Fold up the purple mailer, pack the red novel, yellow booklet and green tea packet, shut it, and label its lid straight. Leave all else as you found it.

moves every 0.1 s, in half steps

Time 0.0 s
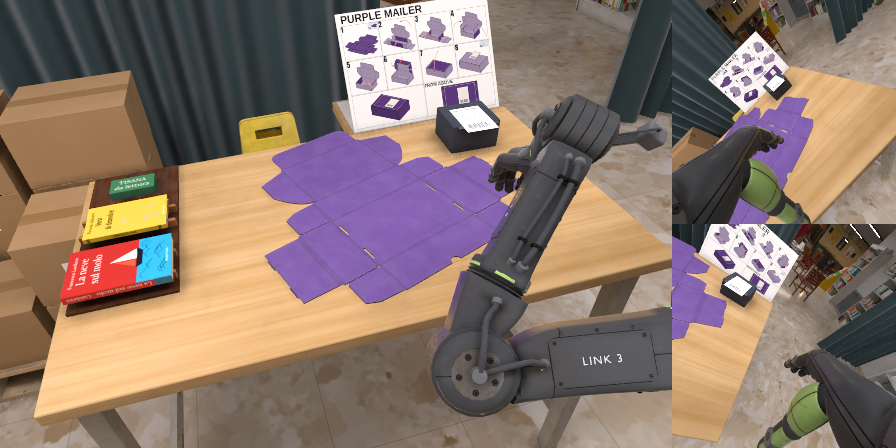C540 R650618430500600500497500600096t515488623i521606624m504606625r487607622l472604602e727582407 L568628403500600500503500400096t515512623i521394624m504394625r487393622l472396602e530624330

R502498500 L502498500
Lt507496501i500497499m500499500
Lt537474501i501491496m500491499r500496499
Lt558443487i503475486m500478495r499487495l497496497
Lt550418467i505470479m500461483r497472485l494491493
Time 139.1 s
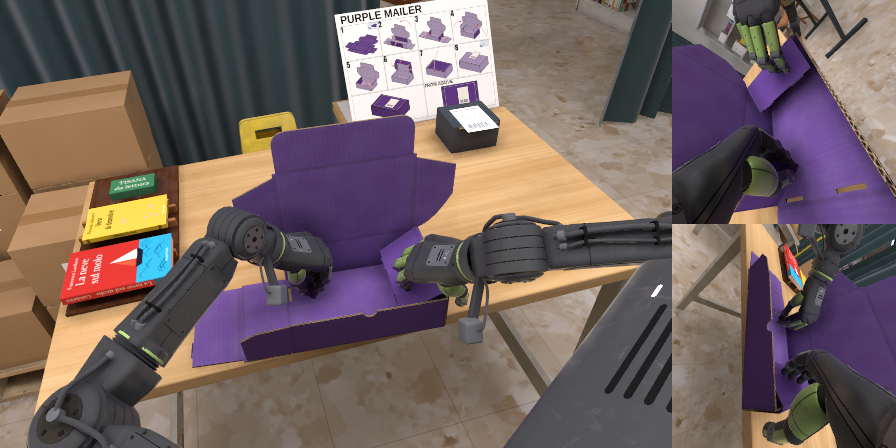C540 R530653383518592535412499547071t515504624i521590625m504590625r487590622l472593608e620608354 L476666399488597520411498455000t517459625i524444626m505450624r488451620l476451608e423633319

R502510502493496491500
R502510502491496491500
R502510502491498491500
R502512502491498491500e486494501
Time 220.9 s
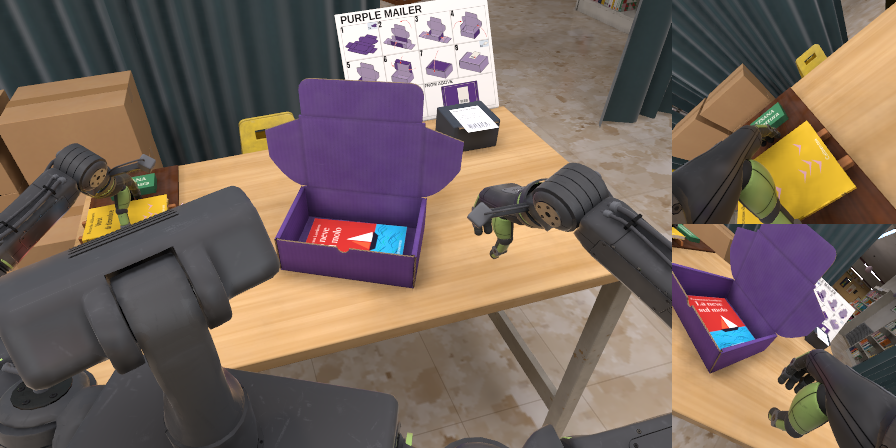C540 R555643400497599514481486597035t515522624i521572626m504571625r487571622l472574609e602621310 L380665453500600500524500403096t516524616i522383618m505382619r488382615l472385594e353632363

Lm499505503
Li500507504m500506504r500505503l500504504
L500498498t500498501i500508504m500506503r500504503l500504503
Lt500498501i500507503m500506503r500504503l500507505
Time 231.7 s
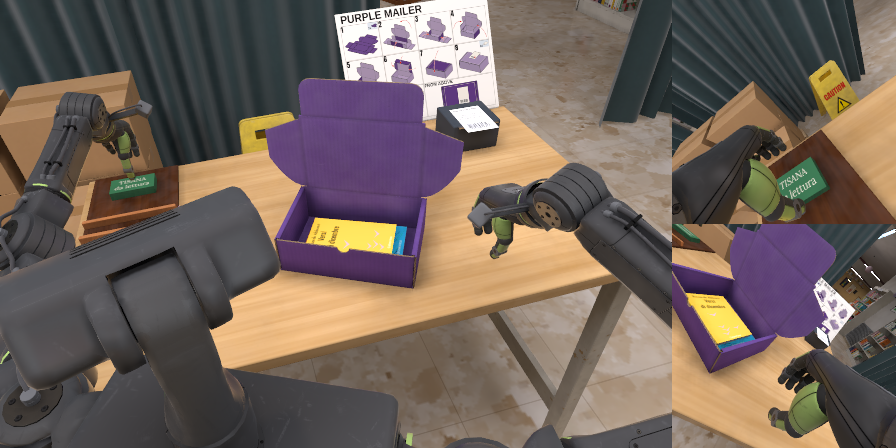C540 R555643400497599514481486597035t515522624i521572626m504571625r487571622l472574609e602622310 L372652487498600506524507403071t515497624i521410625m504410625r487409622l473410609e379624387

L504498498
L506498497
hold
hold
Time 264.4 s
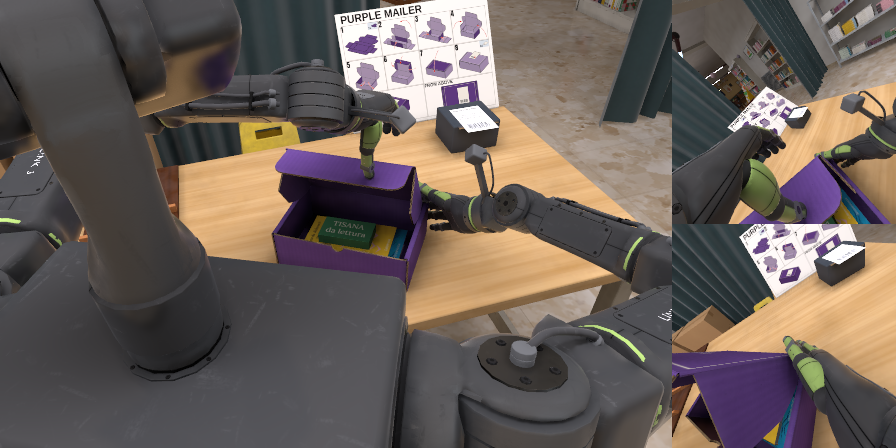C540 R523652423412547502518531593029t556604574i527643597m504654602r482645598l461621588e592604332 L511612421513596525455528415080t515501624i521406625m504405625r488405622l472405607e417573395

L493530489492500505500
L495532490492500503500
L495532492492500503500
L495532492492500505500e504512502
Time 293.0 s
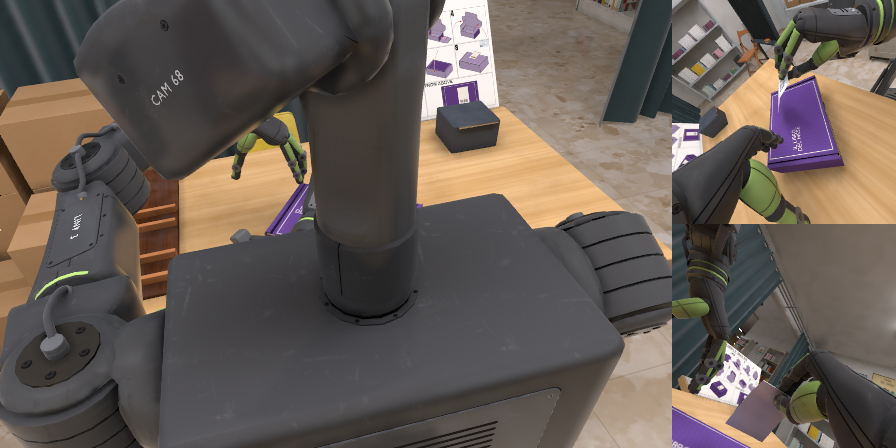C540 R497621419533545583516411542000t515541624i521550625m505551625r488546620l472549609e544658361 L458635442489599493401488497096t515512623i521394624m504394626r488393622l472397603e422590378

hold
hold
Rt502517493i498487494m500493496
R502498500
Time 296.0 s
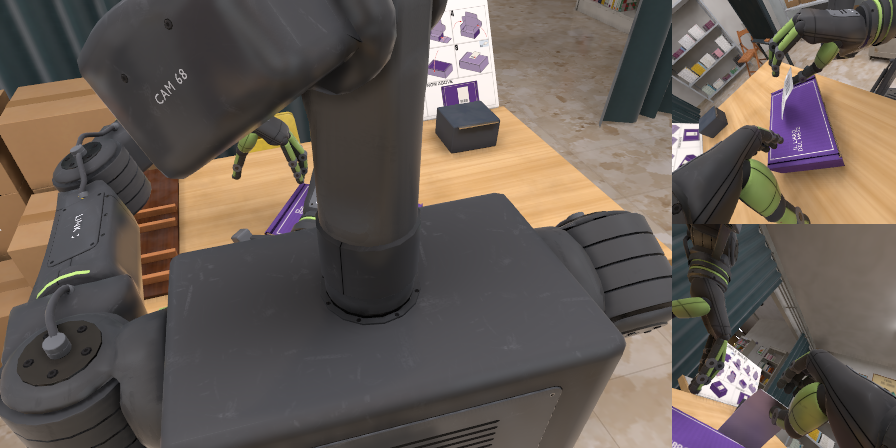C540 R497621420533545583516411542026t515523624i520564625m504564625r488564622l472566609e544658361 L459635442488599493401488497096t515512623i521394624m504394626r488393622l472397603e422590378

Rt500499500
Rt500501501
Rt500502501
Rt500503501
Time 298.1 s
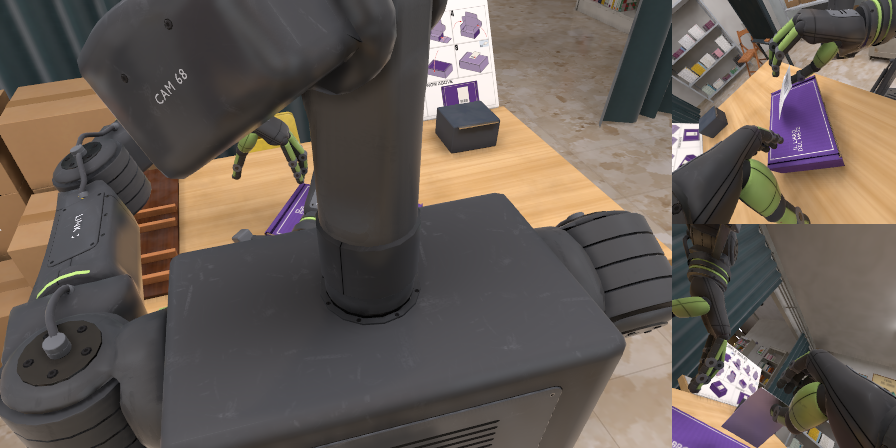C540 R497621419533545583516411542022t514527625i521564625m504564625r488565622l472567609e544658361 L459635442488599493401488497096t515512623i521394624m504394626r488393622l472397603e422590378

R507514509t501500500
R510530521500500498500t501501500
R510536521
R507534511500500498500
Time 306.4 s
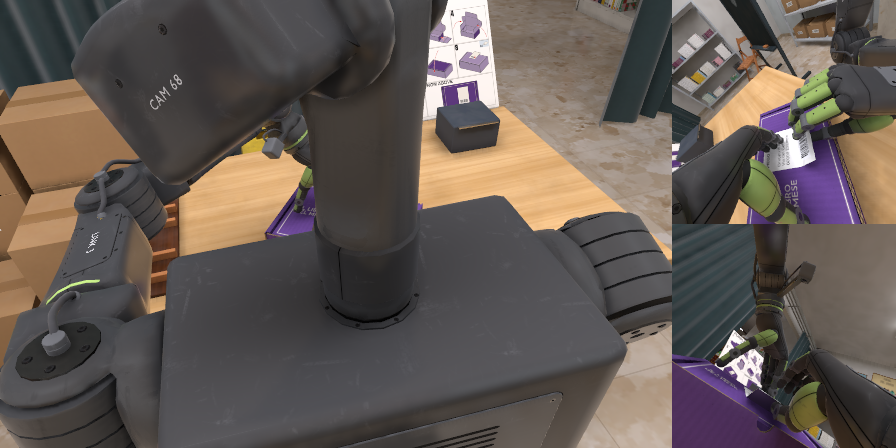C540 R495643414534545583515410542020t515529624i521564625m504564625r488565622l472567609e550662353 L487648432493600495400493499096t515512623i521394624m504394625r488393622l472397603e425600377

R491500475 L500526498
R491500475 Lm499494500
R494500477
R494498479500502500500
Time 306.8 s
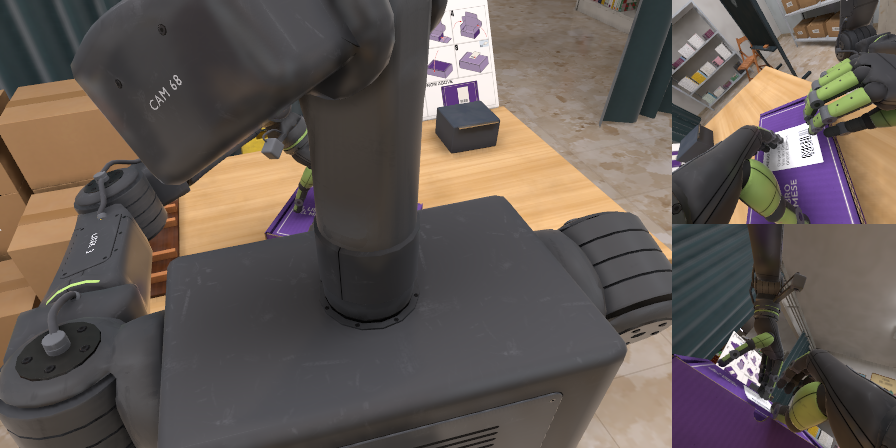C540 R493643409534544583515410542020t515529624i521564625m504564625r488565622l472567609e548663350 L487648432493600495400493499096t515512623i521394624m504394625r488393622l472397603e425600377

R497498486e490504483 Lm499494501
R500500496
hold
hold
hold
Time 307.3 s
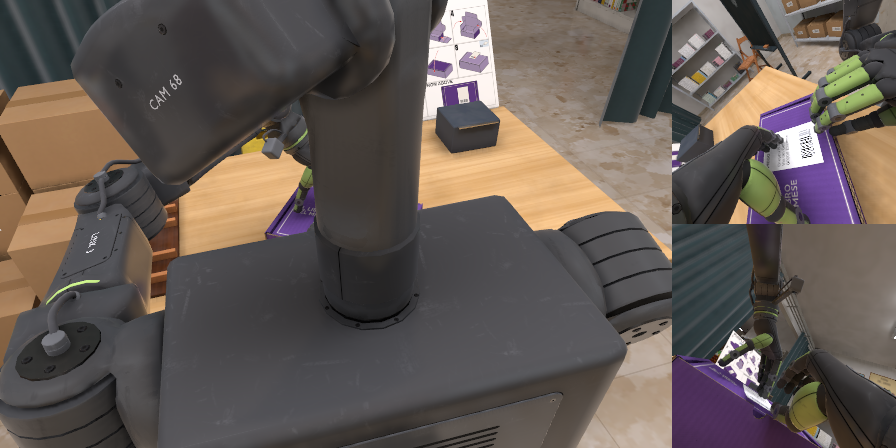C540 R493643407535544583515410542020t515529624i521564625m504564625r488565622l472567609e546663348 L487648432493600495400493499096t515512623i521394624m504394625r488393622l472397603e425600377

Lm498493501
R503502506
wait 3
Lm499492500
hold
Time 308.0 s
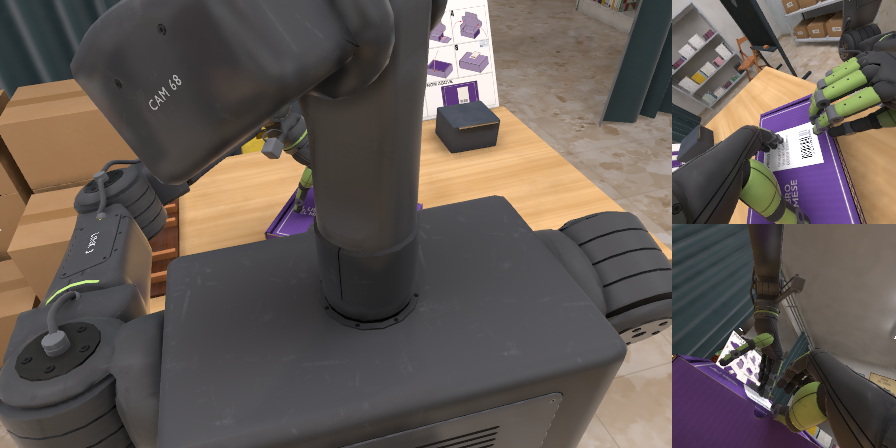C540 R493644408535544583515410542020t515529624i521564625m504564625r488565622l472567609e546663348 L487648432493600495400493499096t515512623i521394624m504394626r488393622l472397603e425600377

hold
hold
hold
hold
Lm499492499
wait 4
Lm498492500
hold
hold
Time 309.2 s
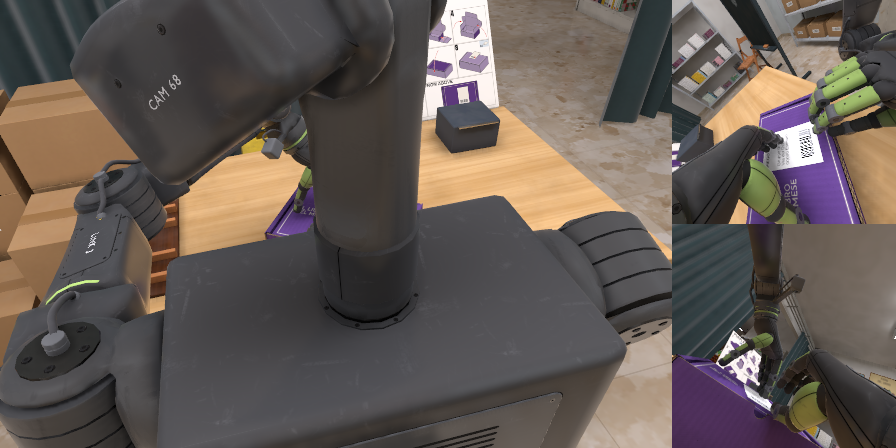C540 R493644408535544583515410542020t515529624i521564625m504564625r488565622l472567609e546663348 L487648432493600495400493499096t515512623i521394624m504393625r488393622l472397603e425600377

R510474495t500489500i500511500m500511500r500510500l500511500 L502516498
R519450492500498500500t500477500i500522500m500521500r500521500l500522500 L502506496
R543444510500492500500t500468500i500532500m500526501r500530500l499528497 L502496496m499493500
R568450533500486500500t501472499i500529499m500529500r500526501l500522495 L502486496m499494500e507478505
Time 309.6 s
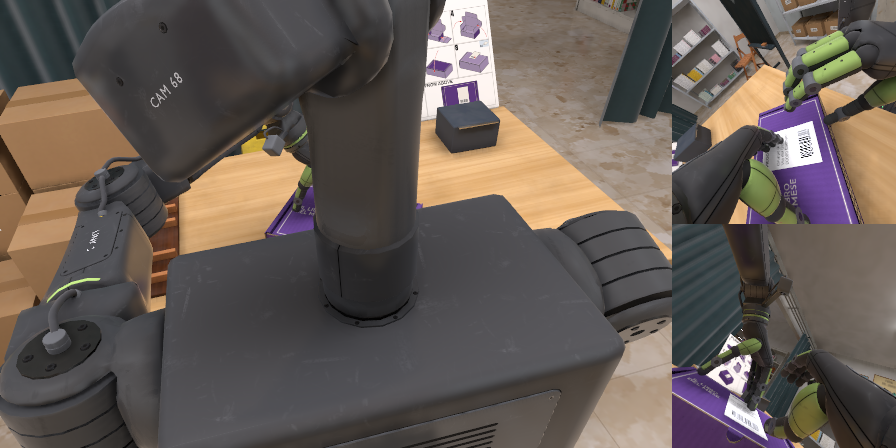C540 R499635409531545584513411543072t515503625i521592626m504588626r488590623l472593608e549663349 L487648432490599493401490499096t515512623i521394624m503387625r488393622l472397603e426599378

R582452550500480500500t500482498i500517499m500522499r500518499l501513495 L502474496m500498500
R586454553500478500500t500489498m500514499r500511499l500509495e613476538 L499466490m501504500
R584464555502476500500i500504499r500507499l500505497e626466535 L489476471m501507500
R583474560502476500500e633452526 L479488452m501506500
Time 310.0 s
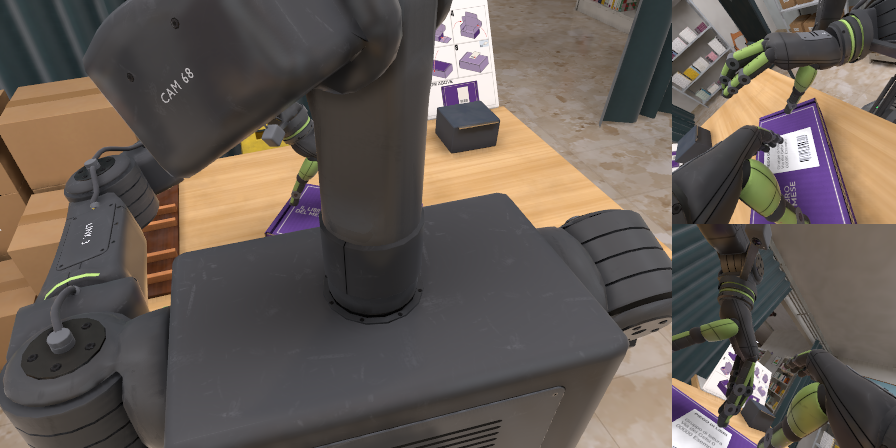C540 R517627422517545588506411545096t515488623i521605624m504606626r488606622l472602604e573658356 L486642428488599493401488499096t515512622i521394624m503392625r488393622l472397603e423595377

R583478562502476500500e638438516 L474496444
R581478562502476500500e636422508 L476500446
R581478564500474500500e633406498 L484512463
R579478558500476500500e618400492 L494522485
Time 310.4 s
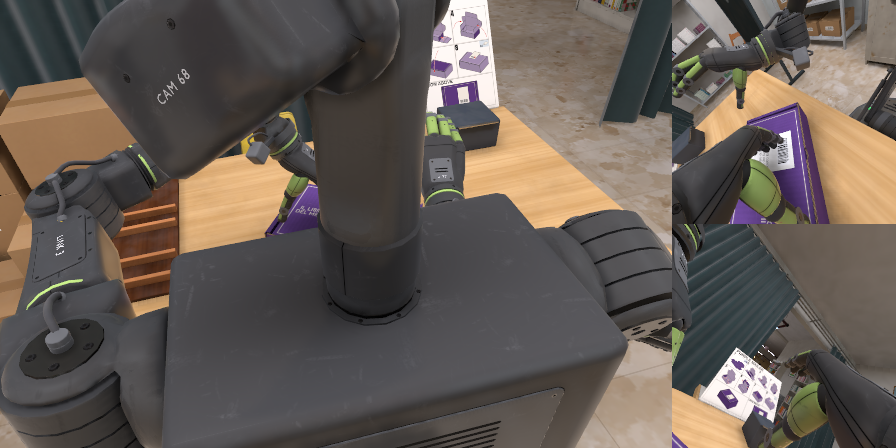C540 R533622436500545589497411545096t515487623i521606624m504606626r488607622l473602604e602642359 L482644419488599493401488499096t515512623i521394624m504393625r488393622l472397603e412597373

R550486535500486500500 L500526496
L500526498
L498524498
L496524498
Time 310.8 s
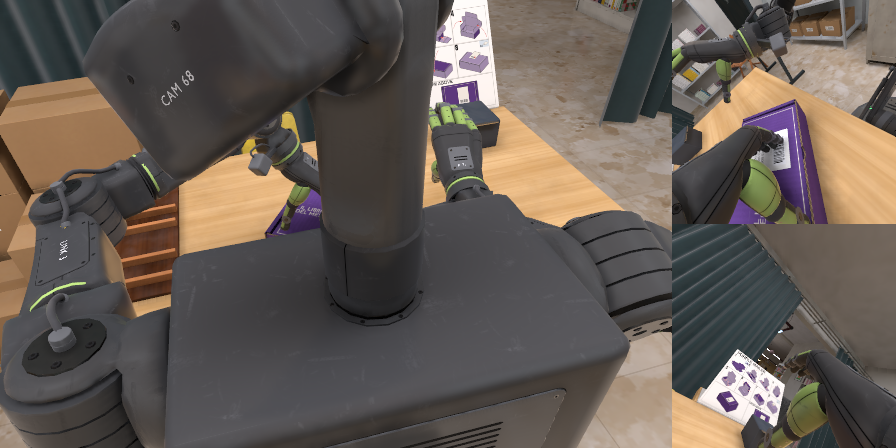C540 R537621439496545589495411545096t515487623i521606624m504606626r488607622l473602604e611634358 L482648419490599494401490499096t515512623i521394624m504394624r488393622l472397603e412600372

L496524496m500500501
hold
Lm499500502
hold
Lm499499503
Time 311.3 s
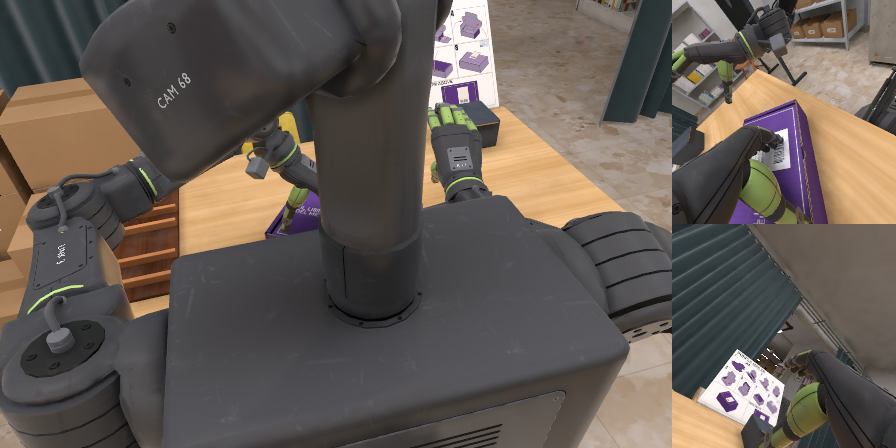C540 R537621439497545589495411545096t515487623i521606624m504606626r488607622l473602604e611634358 L482648419492600494400492499096t515512623i521394624m505394624r488393622l472397603e412601372

hold
hold
R498500498
hold
hold
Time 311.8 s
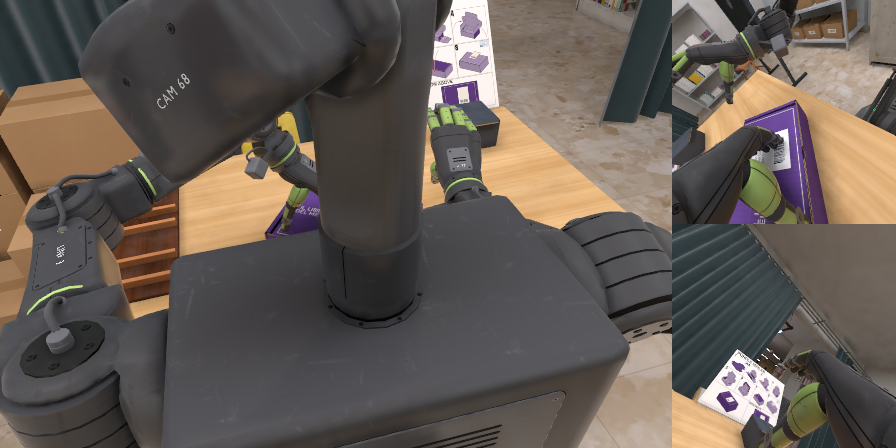C540 R537621439497545589495411545096t515487623i521606624m504606626r488607622l473602604e611634358 L482648419493600494400492499096t515512623i521394624m504395625r488393622l472397603e412601372

Lm498498502
hold
L496522498
Lm498497501
hold
Lm498497501
hold
hold
hold
Lm498496500
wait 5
Lm497497501
hold
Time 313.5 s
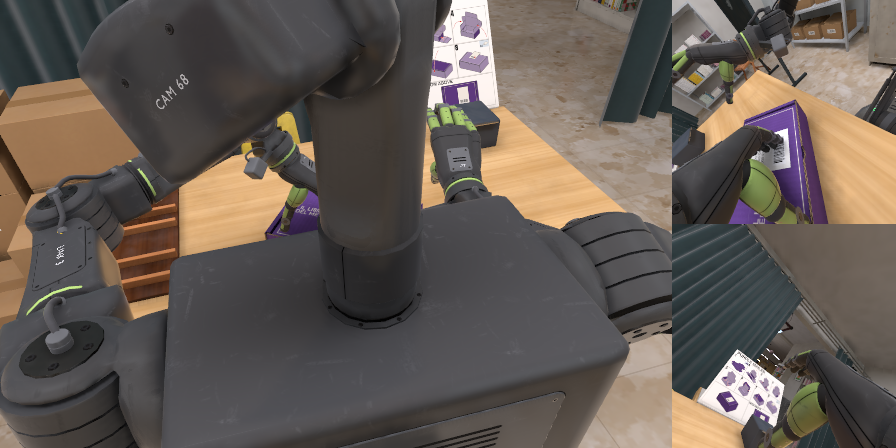C540 R537621439497545589495411545096t515487623i521606624m504606626r488607622l473602604e611634358 L482648419493600494400492499096t515512623i521394624m504394625r488393622l472397603e412601372

hold
hold
R511494505 L498506498
R525488507 L496490498497498510500
R531486507 L494466499
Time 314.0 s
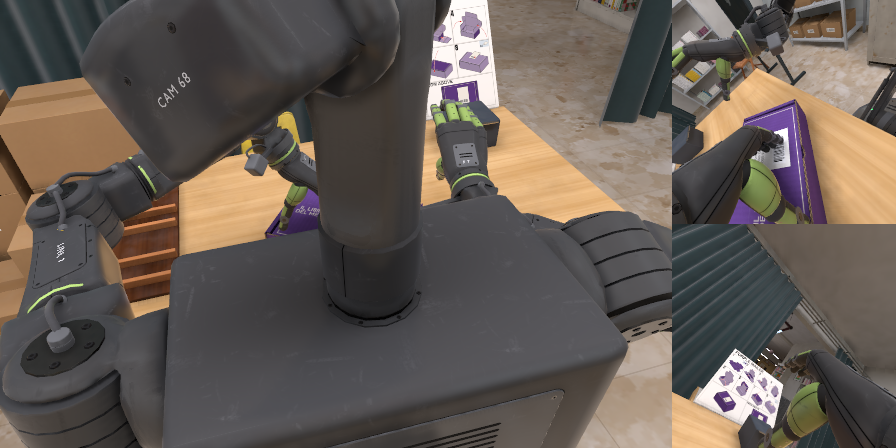C540 R541620440497545589495411545096t515487623i521606624m504606626r488607622l473602604e613632357 L481647419490599493401490499096t515512623i521394624m502391626r488393622l472397603e412600372

R531488505 L487442495499498506500m500500501e494460503
R528486501 L459436474500490504500m502502499e458458482
R526484501 L429444453500482502500m502503499
R524484503 L416450443500478500500
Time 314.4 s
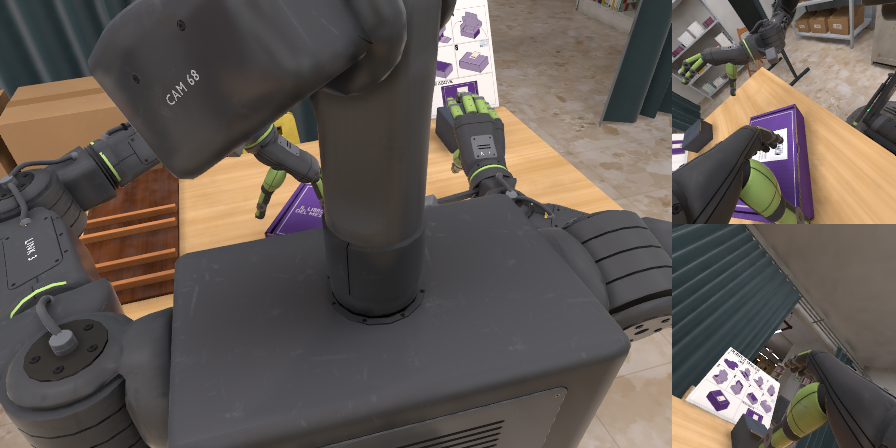C540 R547617442496545589495411545096t515487623i521606624m504606626r488607622l473602604e619625355 L472635413489599492401488490096t515512623i521394624m503393625r488393622l472397603e403593368

R527486505 L416450443500476500500m501501500
R531488505 L420450444500476502500
R531486505 L420450444500478502500
R531486505e521456492 L419450442498478500500e435474420
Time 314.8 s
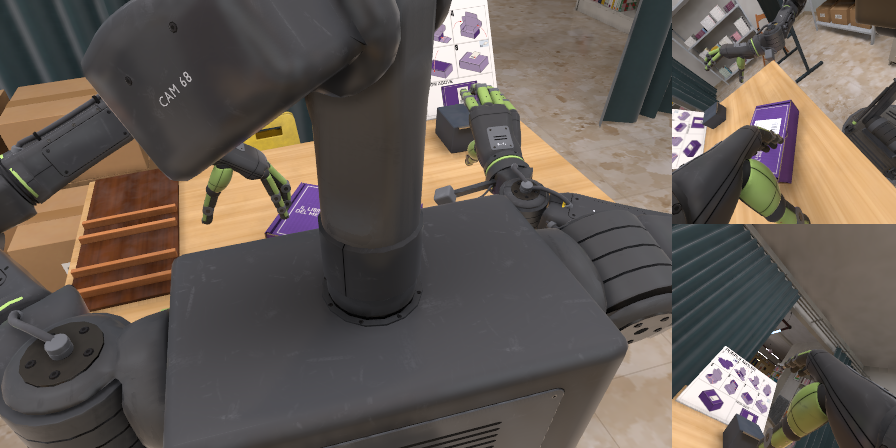C540 R553615443496545589496411545096t515487623i521606624m504606626r488607622l473602604e623617353 L455624400490599491404488473096t515512623i521394624m504394625r488393622l472397603e386589353

R527488505 L424454446498478500500
R516492502 L452470465
hold
hold
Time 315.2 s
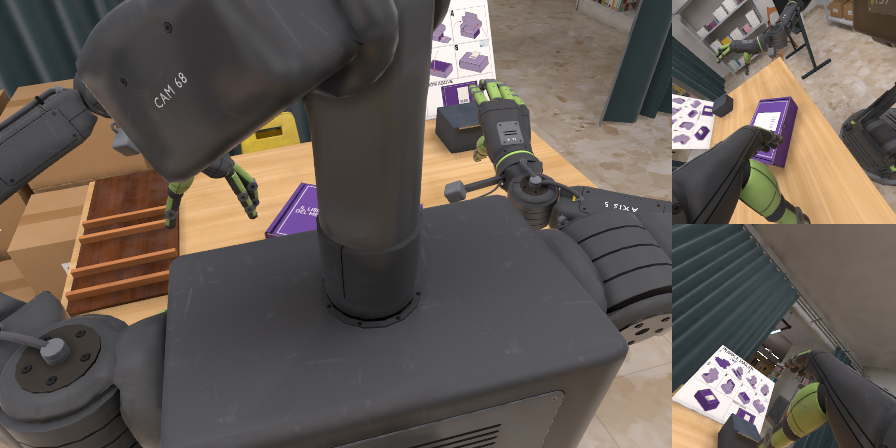C540 R556614444496545589495411545096t515487623i521606624m504606626r488607622l473602604e626611352 L446619394491599490407488466096t515512623i521394624m504394625r488393622l472397603e379586342

L502500502500500500500
hold
hold
hold
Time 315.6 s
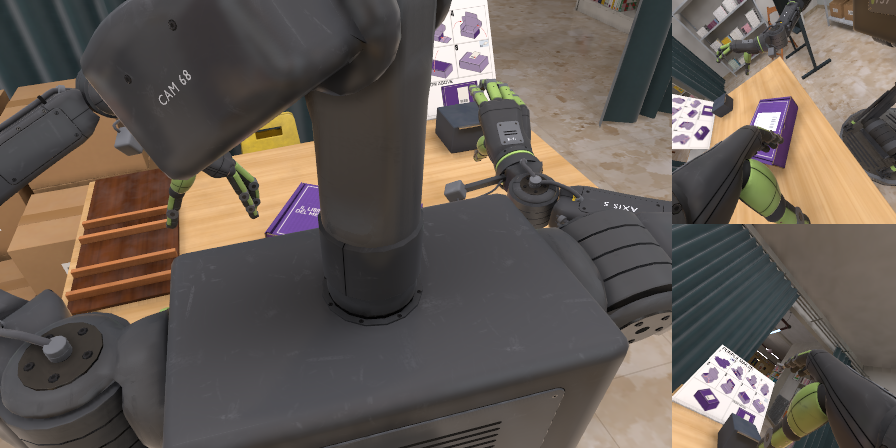C540 R556614444497545589495411545096t515487623i521606624m504606626r488607622l473602604e626612352 L447619395491599490407488466096t515512623i521394624m504394625r488393622l472397603e379586342

R500496496
R499496494 L500498498
hold
hold
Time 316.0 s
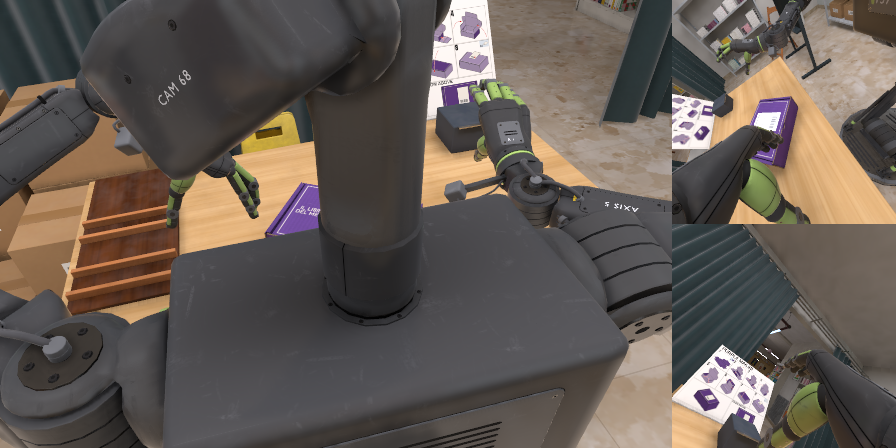C540 R556613444497545589495411545096t515487623i521606624m504606626r488607622l473602604e626611351 L447619395491599489407488466096t515512623i521394624m504394625r488393622l472397603e379586342

hold
hold
hold
hold
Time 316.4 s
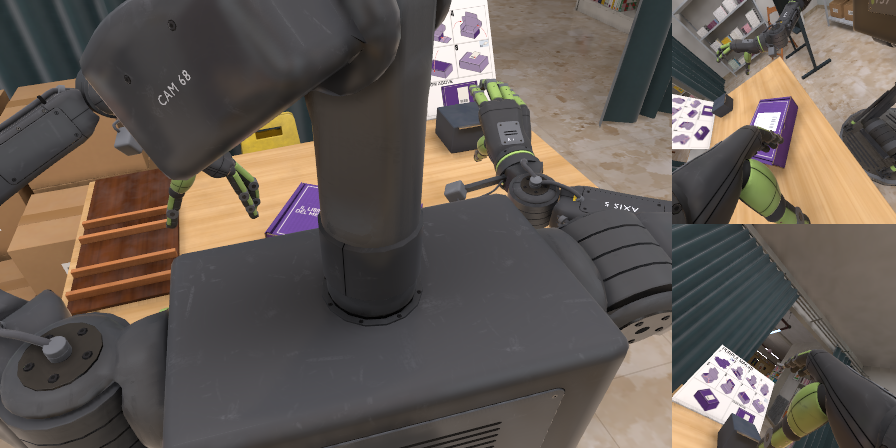C540 R556613444497545589495411545096t515487623i521606624m504606626r488607622l473602604e626611351 L447619395491599490407488466096t515512623i521394624m504394625r488393622l472397603e379586342

hold
hold
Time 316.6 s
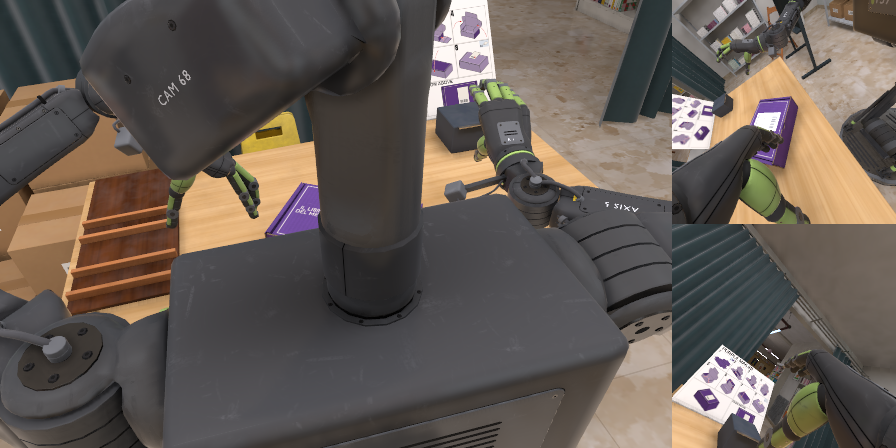C540 R556613444497545589495411545096t515487623i521606624m504606626r488607622l473602604e626611351 L447619395491599490407488466096t515512623i521394624m504394625r488393622l472397603e379586342

hold
hold
hold
hold
hold
hold
hold
hold
hold
hold
R500496498
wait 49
done
